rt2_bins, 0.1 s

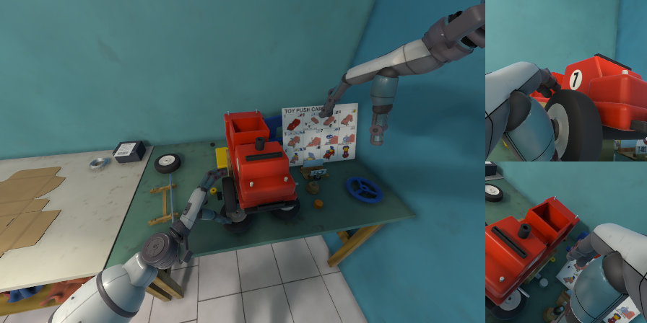R 527 -317 1224, -1 0 -100, 97 26 -1, 119, tips 21 -14 152, 30 130 154, 6 130 155. L 578 -10 928, 37 -85 -36, -71 -1 -71, 119, tips 21 28 143, 29 -144 144, 6 -145 145. Base. Head -9 41. Camera 215 -12 1411, 74 -11 -66, -15 -99 0

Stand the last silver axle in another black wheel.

0 128 128 128 128 128 128 0 128 128 128 128 128 128 128 128 128 128 130 128 128 128 128 0 128 128 128 128 128 128 128 128 128 128 128 128 128 128
